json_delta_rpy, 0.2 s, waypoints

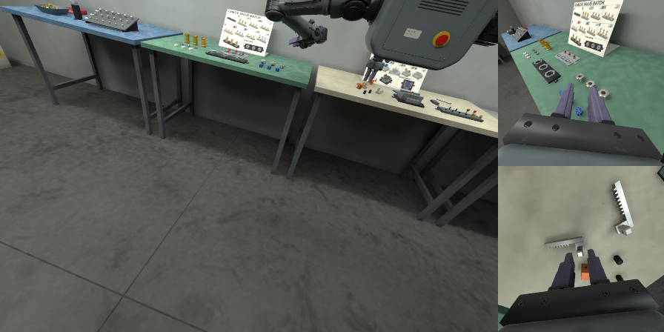R 610 -87 911, 0 -1 -100, -73 -69 0, 27. L 497 477 1040, 57 72 -38, 66 -69 -31, 29. Base. Camera -1075 378 1232, 77 11 -63, 26 -95 16

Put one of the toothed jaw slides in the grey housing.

{"right": {"position": {"x": -1.0, "y": 0.6, "z": -12.2}}, "left": {"position": {"x": -0.1, "y": -0.6, "z": 0.0}}, "base": {"forward": 0.6, "left": -0.1, "turn_left": 0.0}}
